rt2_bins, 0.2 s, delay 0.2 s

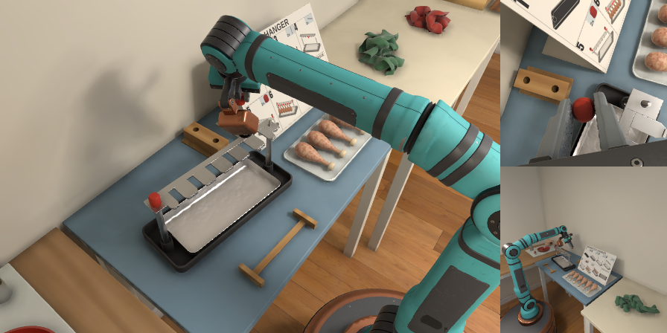R 638 12 254, 29 -38 -88, -80 -60 -1, 23. Camera 55 539 838, 49 -47 -73, -69 -72 0

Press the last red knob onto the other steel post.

0 121 120 114 128 128 126 255
